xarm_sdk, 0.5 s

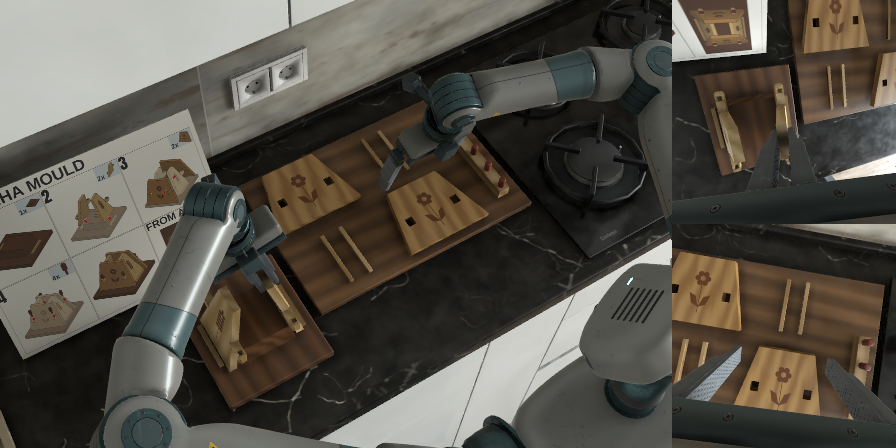R 639 -77 102, 26 2 -97, 3 -100 -2, 127. L 543 287 155, 0 -24 -97, 0 -97 24, 13. Base. Camera -123 567 1430, 46 -29 -84, -51 -86 1
right.set_servo_cartesian([638.5, -76.5, 101.7, -178.9, -15.0, 1.2])
right.set_gripper_position(841)
left.set_servo_cartesian([542.9, 286.6, 154.7, 165.9, 0.1, -0.3])
left.set_gripper_position(84)
base.move(0.0, 0.0, 0.0)

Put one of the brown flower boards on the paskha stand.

right.set_servo_cartesian([641.7, -82.6, 90.5, -179.9, -14.4, 0.1])
left.set_servo_cartesian([542.7, 286.5, 152.2, 166.1, 0.1, -0.3])
left.set_gripper_position(0)
base.move(0.1, 0.1, 0.0)
